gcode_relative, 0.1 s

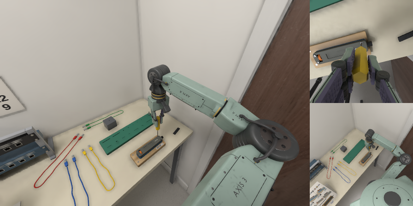R 644 -170 162, 0 0 -100, 14 -99 0, 20. Base. Camera 240 -26 567, 79 -25 -57, -30 -95 0

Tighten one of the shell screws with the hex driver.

G91 G1 X0.0 Y0.0 Z-1.6 A0.0 B0.0 C-1.4 S0.0
